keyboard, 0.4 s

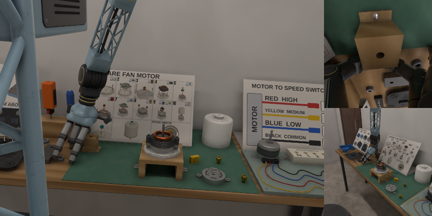R -293 495 960, -22 97 -7, -13 -10 -99, 8, tips 0 -19 157, 30 109 169, 0 13 160, -30 104 172. Base. Camera 1285, 2 32 95, 100 -6 0

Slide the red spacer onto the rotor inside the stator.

> a5 r10 s31 q10 x8
